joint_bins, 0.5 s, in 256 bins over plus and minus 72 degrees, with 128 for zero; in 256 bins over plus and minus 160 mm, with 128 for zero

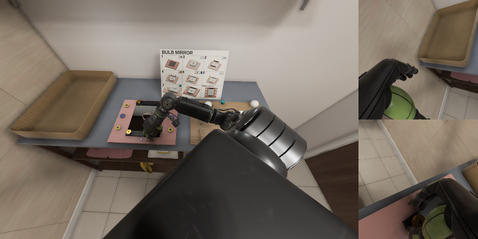R joints 14 40 -25 112 68 -75 -42, 380 -165 43, 1 0 -100, 25 97 0, 36, tips 13 19 125, 24 70 125, 6 70 125, -10 40 66, -22 39 60. L joints 114 62 -73 111 86 -97 48, 442 273 450, 0 0 -100, -100 0 0, 96, tips 15 12 123, 21 -106 124, 4 -106 125, -13 -107 122, -28 -104 102. Torso joints 461. Base. Head -44 55. Camera 75 -50 619, 41 -40 -82, -69 -72 0

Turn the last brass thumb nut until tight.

134 128 131 116 134 125 118 86 128 128 128 128 128 128 128 127 128 128 128 128 128 128 128 128 128 128 127 128 128 128 255 128 128 128 128 128 128 128 128 128 128 128 128 128 128 128 128 128 128 128 128 128
